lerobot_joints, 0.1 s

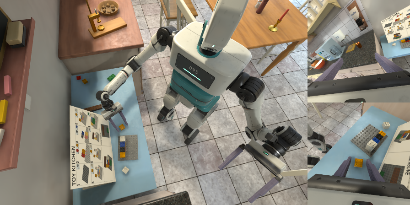R joints 23 29 -18 79 -113 83 -72, 496 -201 28, 9 56 -82, 99 -15 0, 60. L joints -5 33 60 144 -107 89 -30, 397 406 406, 92 -13 -37, -30 -85 -43, 128. Torso joints 392. Base. Camera 626 170 1078, -35 -29 -89, -68 73 3
{"right_j1.pos": 23.3, "right_j2.pos": 29.3, "right_j3.pos": -18.1, "right_j4.pos": 78.9, "right_j5.pos": -113.5, "right_j6.pos": 83.3, "right_j7.pos": -71.8, "right_grip.pos": 47, "left_j1.pos": -5.2, "left_j2.pos": 33.2, "left_j3.pos": 60.0, "left_j4.pos": 143.6, "left_j5.pos": -107.1, "left_j6.pos": 89.2, "left_j7.pos": -30.2, "left_grip.pos": 100, "t1.pos": 392.4, "forward.pos": 0.0, "left.pos": 0.0, "turn_left.pos": 0.0}

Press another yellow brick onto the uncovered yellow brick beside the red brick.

{"right_j1.pos": 23.3, "right_j2.pos": 29.2, "right_j3.pos": -18.2, "right_j4.pos": 78.3, "right_j5.pos": -113.6, "right_j6.pos": 82.8, "right_j7.pos": -72.3, "right_grip.pos": 47, "left_j1.pos": -5.2, "left_j2.pos": 33.2, "left_j3.pos": 60.0, "left_j4.pos": 143.6, "left_j5.pos": -107.1, "left_j6.pos": 89.1, "left_j7.pos": -30.2, "left_grip.pos": 100, "t1.pos": 392.4, "forward.pos": -0.1, "left.pos": 0.0, "turn_left.pos": 0.0}
